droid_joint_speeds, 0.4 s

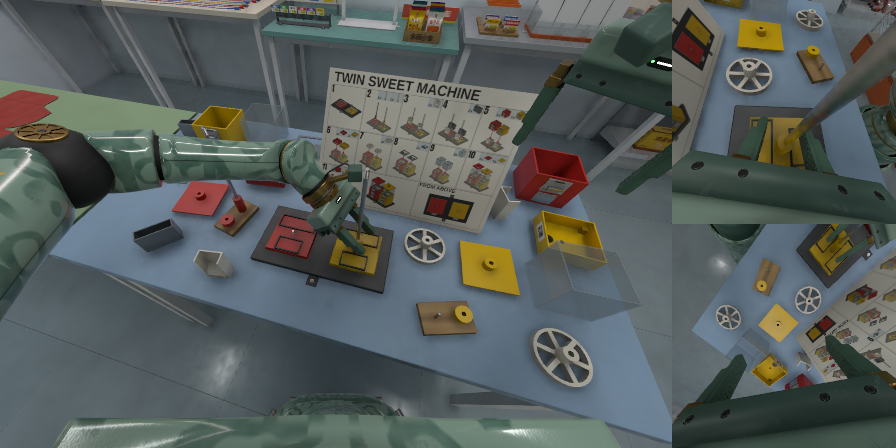R joints 130 62 -92 116 -116 132 -124, 420 -289 303, -1 1 -100, 75 67 0, 110. L joints 95 19 -107 85 -62 56 -90, 452 -58 64, -33 -64 -69, -89 46 0, 44. Torso joints 251. Base. Head 0 54. Camera 177 0 495, 59 0 -81, 0 -100 0

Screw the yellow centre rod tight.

[0.00, 0.00, 0.00, 0.00, 0.00, 0.00, 0.00, 0.00, -0.04, 0.06, -0.02, 0.04, -0.02, -0.07, 0.02, 0.67, 0.000, 0.000, 0.000, 0.000, 0.00, 0.00]
